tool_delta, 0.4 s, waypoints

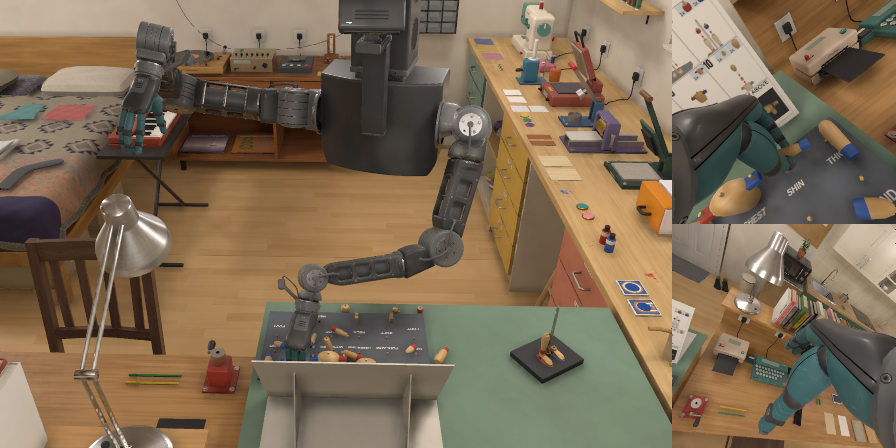R -425 576 1317, 0 100 0, -29 0 -96, 96, tips 15 -12 123, 21 106 124, 4 106 125, -13 107 122. L -113 1140 1191, -9 100 1, 20 1 98, 4, tips 15 -33 125, 15 -60 126, 7 -44 68, -10 -40 60. Base. Camera 1186, 0 52 85, 100 0 0

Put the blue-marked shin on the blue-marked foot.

Rt500500500 L501500488500500500496t501491498i501508498m500500496r500498498 B500500500
